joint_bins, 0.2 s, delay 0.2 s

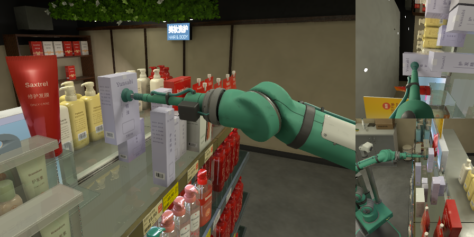R joints -55 -15 -6 92 -40 26 102, 434 420 1533, 74 68 0, 16 -17 -97, 0. Torso joints 431. Camera -137 479 1652, 91 -29 -30, -31 -95 -1

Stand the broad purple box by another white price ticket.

107 110 138 149 75 137 177 0 128
